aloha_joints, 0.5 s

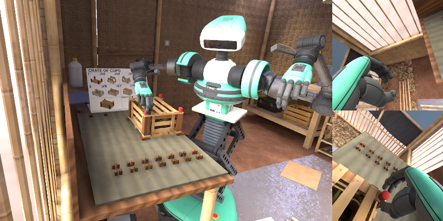R joints 81 71 -69 118 102 -61 -22, 444 -166 167, -1 3 -100, 42 91 3, 24, tips 14 28 124, 24 67 125, 6 68 125, -10 42 57, -22 41 51. L joints -3 79 53 120 86 -98 21, 388 407 333, 0 0 -100, -100 1 0, 25, tips 15 -27 125, 23 -67 125, 7 -66 126, -10 -40 66, -21 -39 59. Torso joints 240. Base. Camera 1166 537 512, -74 -59 -32, -64 76 8
[-0.060, 1.375, 0.924, 2.099, 1.498, -1.707, 0.363, 0.26, 0.015, -0.027, 0.125, 0.023, -0.067, 0.125, 0.007, -0.066, 0.126, -0.010, -0.040, 0.066, -0.021, -0.039, 0.059, 1.414, 1.233, -1.206, 2.057, 1.785, -1.069, -0.377, 0.26, 0.014, 0.028, 0.124, 0.024, 0.067, 0.125, 0.006, 0.068, 0.125, -0.010, 0.042, 0.057, -0.022, 0.041, 0.051, 0.240, 0.000, 0.000, 0.000]

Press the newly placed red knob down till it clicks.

[-0.060, 1.375, 0.924, 2.099, 1.498, -1.707, 0.364, 0.25, 0.015, -0.027, 0.125, 0.023, -0.067, 0.125, 0.007, -0.066, 0.126, -0.010, -0.040, 0.066, -0.021, -0.039, 0.059, 1.463, 1.128, -1.196, 2.012, 1.733, -1.131, -0.300, 0.31, 0.015, 0.025, 0.124, 0.024, 0.069, 0.125, 0.006, 0.070, 0.125, -0.010, 0.040, 0.063, -0.022, 0.039, 0.059, 0.240, 0.000, 0.000, 0.000]
